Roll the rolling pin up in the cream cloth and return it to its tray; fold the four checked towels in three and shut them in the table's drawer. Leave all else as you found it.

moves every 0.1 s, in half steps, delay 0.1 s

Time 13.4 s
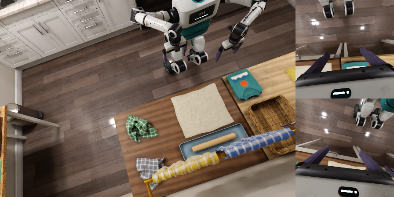C569 R513744407500600500592500538128e455688454 L605764417500600500592500538128e650709476

hold
R500496500 L500496500
R500486500e500486500 L500486500e500486500
R500472500e500472500 L500472500e500470500
R500460500e500462500 L500460500e500460500
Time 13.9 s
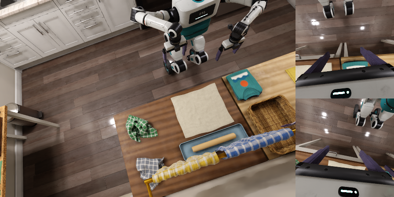C569 R513740407500600500592500538128e455685454 L605760417500600500592500538128e650705476

R500452500e502456501 L500452500e498458499
R500450500e502454501 L500448500e498454499
R500454500e500456500 L500454500e500456500
R500456500e500456500 L500456500e500456500
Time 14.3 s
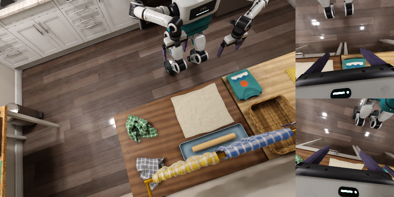C569 R513730407500600500592500538128e456675454 L605749417500600500592500538128e650696476

R500458500e500458500 L500460500e500458500
R500460500e500460500 L500460500e500458500
R500462500e500460500 L500462500e500460500
R500460500e500460500 L500460500e500460500
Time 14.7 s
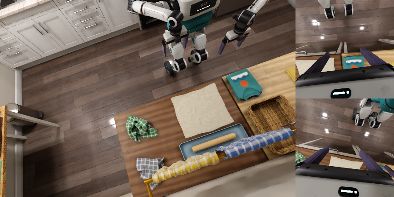C569 R513721407500600500592500538128e456666454 L605740417500600500592500538128e650687476

R500460500e500460500 L500460500e500460500
R500460500e500460500 L500460500e500460500
R500462500e500460500 L500460500e500460500
R500466500e498462499 L500466500e501464498
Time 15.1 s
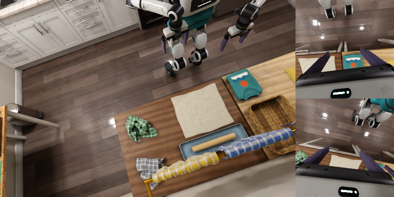C569 R513712407500600500592500538128e456657454 L605732417500600500592500538128e650678476

R500476500e496466499 L500476500e503468499
hold
L500498500
hold
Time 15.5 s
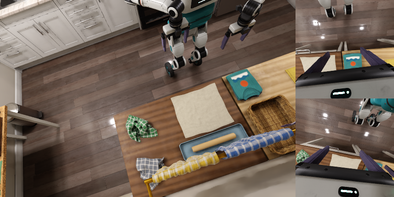C569 R512709407500600500592500538128e455653454 L605729417500600500592500538128e650674476

hold
hold
R500498500
B500500495
B500500486
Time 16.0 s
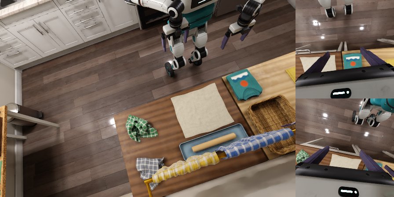C569 R512709407500600500592500538128e455653455 L605729417500600500592500538128e650674476

B500500475
R497500501 L498500499 B500500465
L498500499 B500500456
L498500499 B500500447
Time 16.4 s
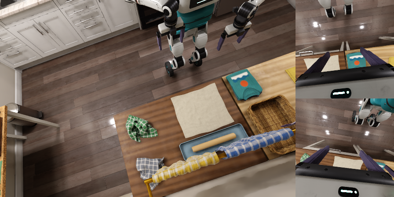C569 R502709411500600500595500530128e448653465 L596729413500600500595500530128e644674466

R498500499 B500500439
B500500432
R497500501 L497500501 B500500427
B500500424
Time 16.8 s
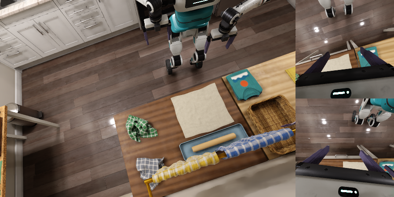C569 R481709423500600500599500511128e437653487 L573729407500600500599500511128e630674449

B500500422
L500498500 B500500421
B500500422
B500500424
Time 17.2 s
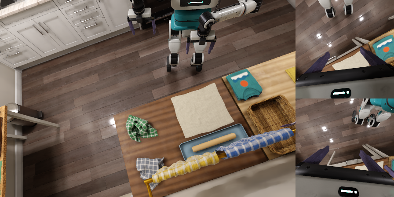C569 R458709443500600500599500487128e431653516 L543729406500600500599500488128e609674433

B500500428
B500500433
B500500440
B500500447
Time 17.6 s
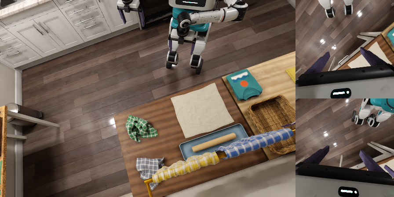C569 R442709465500600500594500467128e431653541 L518728411500600500594500467128e588674424

R501498498 B500500455
L501500498 B500500465
B500500476
R503500499 L503500499 B500500486
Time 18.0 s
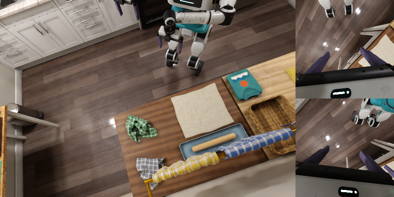C569 R435709480500600500589500455128e434653555 L503728416500600500589500455128e576674421

R503500497 B501500495
L503500499 B506500500
B514500501
B524500500
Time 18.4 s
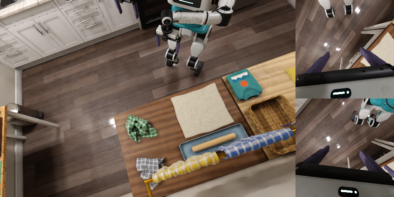C569 R434708480500600500589500454128e433653553 L501728415500600500589500454128e575674418

B532500500
B540500500
B546500500
B553500501
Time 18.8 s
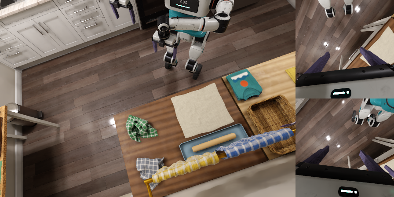C569 R427708466500600500589500454128e425653538 L494728402500600500589500454128e567674403

B558500501
B562500500
B565500500
B568500501
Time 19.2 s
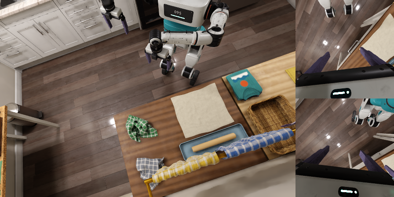C569 R415709443500600500589500454128e413653514 L483728379500600500589500454128e555674379

B570500501
B570500500
B569500500
R499500502 B567500501
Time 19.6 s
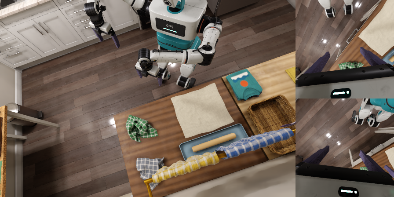C569 R401709416500600500589500454128e399653487 L469729352500600500589500454128e541674352

B564500501
B560500500
B556500500
B550500501
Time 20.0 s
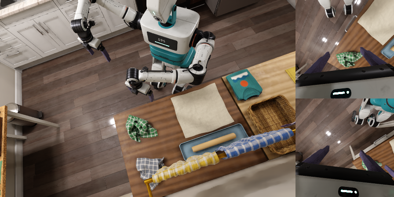C569 R388709391500600500589500454128e386653463 L456729327500600500589500454128e529674328

B543500501
B535500500
B528500500
B520500500
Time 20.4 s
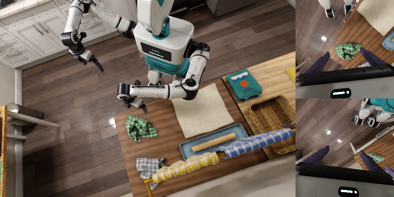C569 R380709375500600500589500454128e379653448 L448729311500600500589500454128e522674314

B511500500
B503500502
B500500508
B500500518
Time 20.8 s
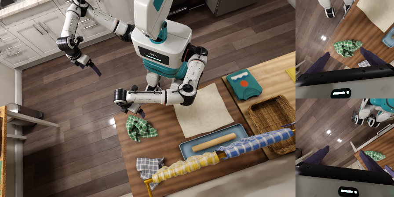C569 R379709371500600500589500455128e377653445 L447728307500600500589500455128e521674312

B500500530
R501500496 L501502496 B500500541
B500500550
R501500498 B501500558
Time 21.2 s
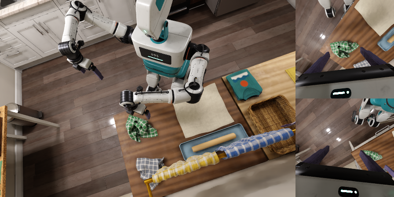C569 R384709359500600500593500464128e375653430 L458729303500600500593500464128e534674315

L502500501 B501500565
R501500498 B500500571
B500500575
L502498501 B500500578
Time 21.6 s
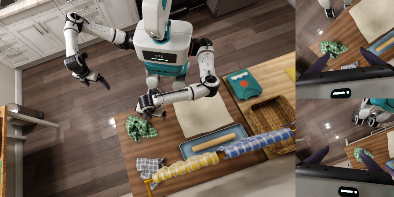C569 R399709337500600500599500483128e375653404 L483729297500600500599500484128e555674325

L501500498 B500500578
B500500577
R500500500 B500500575
B500500572
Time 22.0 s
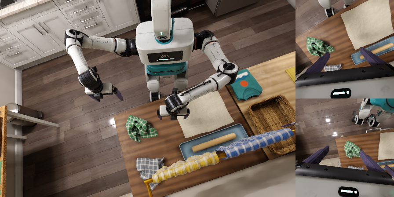C569 R421709317500600500600500507128e382653376 L512729297500600500600500507128e575674342

B500500566
B500500558
B500500550
L497500501 B500500541
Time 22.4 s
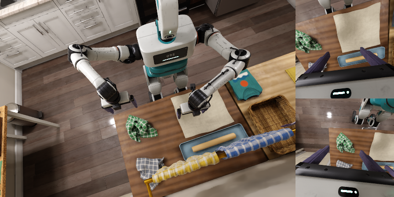C569 R442709304500600500597500526128e392653356 L535729303500600500597500526128e588674357

R497500501 B500500531
L498500499 B500500520
B500500510
R497500501 L498500499
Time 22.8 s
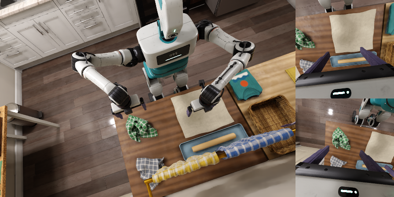C569 R451709300500600500594500534128e396653349 L544729306500600500594500534128e592674363

L498500499
hold
hold
hold
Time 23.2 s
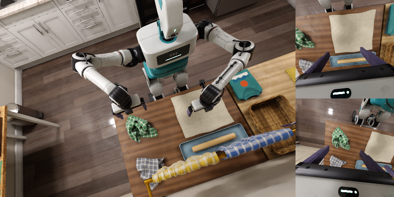C569 R451709300500600500594500534128e396653349 L544729306500600500594500534128e591674363

L505508498499514497494
L513516494498530495488
L515520493496536492500
L515520494496534492482
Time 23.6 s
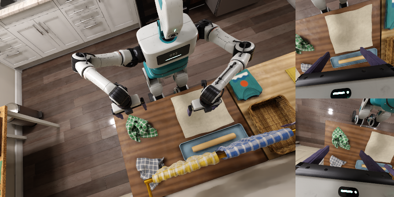C569 R451709300500600500594500534128e396653349 L546731305503600498598497517116e592675363

L515520494496534492500
L515520493496534492495
L513520492496534492500
L513520492498534495494
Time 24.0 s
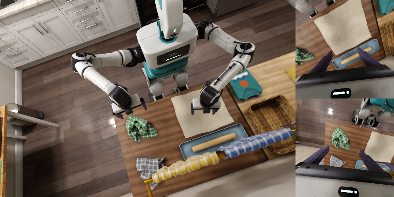C569 R451709300500600500594500534128e396653349 L549736304508600494599492492105e594678363

L513520494498534495500e513504506
L515518494496534492494
L513518492496534492500
L513520492496534492494
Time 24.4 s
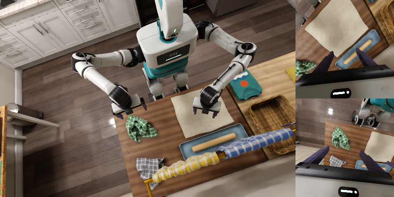C569 R451709300500600500594500534128e396653349 L552740302510599490593487466093e596679364

L513520492496534492500
L513520492496534492494
L513520494496536494500
L513518492496536494495
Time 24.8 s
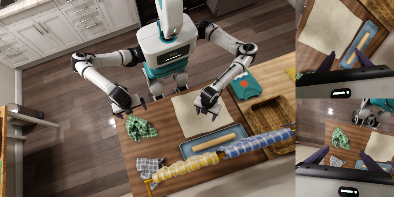C569 R451709300500600500594500534128e396653349 L555744301512598483580480443081e600682365

L513518492496534492500
L511520493498534493494e514504509
L511520493498534493500
L513518492496534492494
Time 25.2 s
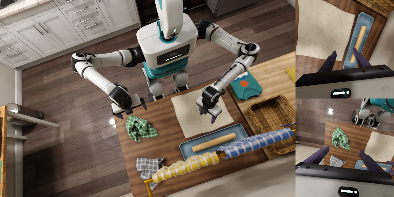C569 R451709300500600500594500534128e396653349 L558748299512597478561475425070e603683367

L513518492496534494500
L511518491496534494494
L511518493496534492500
L510518495498532493500
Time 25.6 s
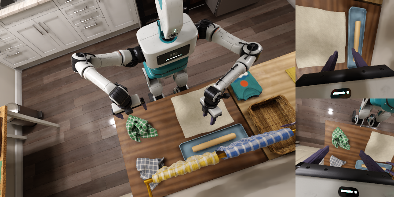C569 R451709300500600500594500534128e396653349 L561753297511595472538470413058e606686369

L508512496499520497500
L503504497498506499500
hold
hold
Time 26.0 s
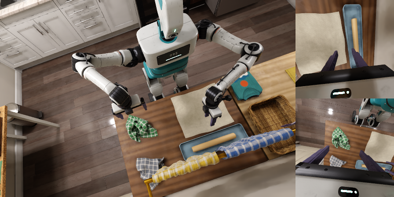C569 R451709300500600500594500534128e396653349 L562754297510595470530469410058e608687370

L508520469502500501500
L520542437504500501497
L525552428504500501500e466526469
L523550432502500501500
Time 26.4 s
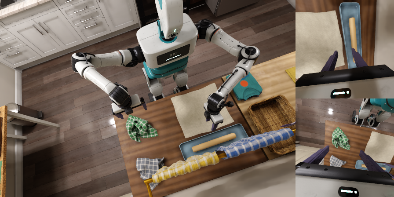C569 R451709300500600500594500534128e396653349 L565761286509596473530472409058e603692365

L519544439
L517546444502500501500
L514544454
L510542463502500501500
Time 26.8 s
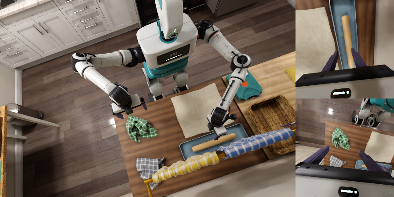C569 R451709300500600500594500534128e396653349 L569771275508597475531474408055e594699359

L508542471
L507544475
L507546479
L506544481
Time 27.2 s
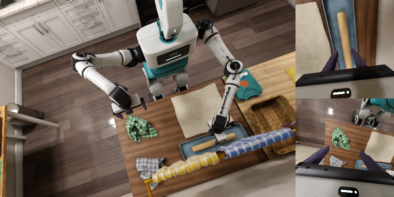C569 R451709300500600500594500534128e396653349 L571781269508597476530475408055e588705356

L505542485
L505536487
L503526491
L500516494
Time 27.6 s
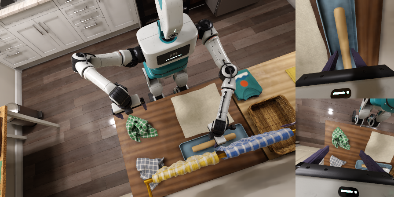C569 R451709300500600500594500534128e396653349 L572789266508597476530475408055e583710355

L501508496
hold
hold
L500500500500500500493
hold
